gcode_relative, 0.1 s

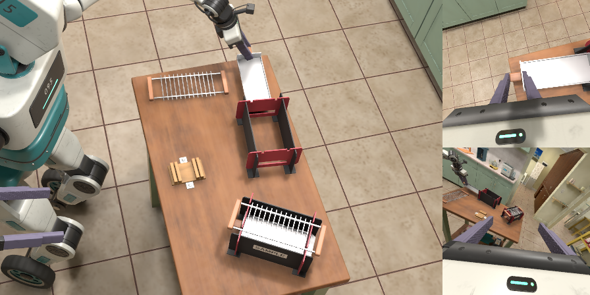R 337 -390 1267, 81 47 -35, 58 -75 32, 128. L 602 456 919, 41 18 -89, 40 -92 0, 35. Camera 757 -873 2529, -8 51 -86, 97 25 6

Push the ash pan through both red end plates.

T2 G91 G1 X3.0 Y-6.7 Z0.0 A0.0 B0.0 C0.0 S24.9
